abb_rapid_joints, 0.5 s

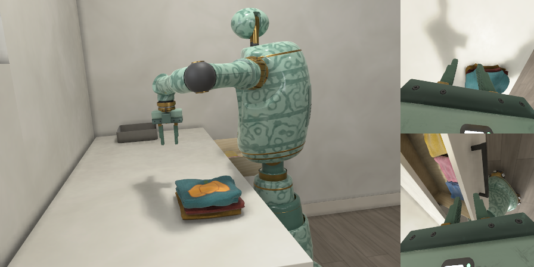R joints 58 108 -147 88 15 63 92, 47 -542 814, 50 41 -76, -72 -28 -63, 27. L joints 107 73 -107 128 -123 99 -53, 367 317 981, 0 0 -100, -97 -23 0, 41. Torso joints 334. Base. Camera -66 1510 1282, 25 -94 -22, -97 -24 -6
T_ROB_R: MoveAbsJ [58.3,108.0,-146.7,88.3,15.3,62.5,92.4], vmax, fine, tool0;
T_ROB_R: g_MoveTo 27.3;
T_ROB_L: MoveAbsJ [107.5,73.4,-107.1,128.4,-122.5,99.4,-52.5], vmax, fine, tool0;
T_ROB_L: g_MoveTo 41.1;
Set_torso [334.5];
Set_base [0.0,0.0,0.0];

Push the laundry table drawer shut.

T_ROB_R: MoveAbsJ [25.9,80.4,-147.8,69.7,38.6,99.9,62.0], vmax, fine, tool0;
T_ROB_L: MoveAbsJ [107.4,73.2,-107.1,128.3,-122.6,99.3,-52.4], vmax, fine, tool0;
Set_base [-0.1,-0.1,0.0];
